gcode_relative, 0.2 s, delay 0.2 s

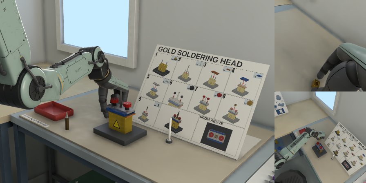R 612 272 883, 1 4 -100, 99 16 2, 13, tips 20 33 149, 21 77 150, 8 53 78, -13 51 69. Camera -101 -682 1360, 63 71 -32, 76 -65 4

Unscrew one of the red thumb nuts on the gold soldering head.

G91 G1 X-3.2 Y-12.4 Z38.5 A0.0 B0.0 C0.0 S9.2
M100 (middle) -1.0 -0.1 1.3
M100 (ring) 0.0 0.0 1.4
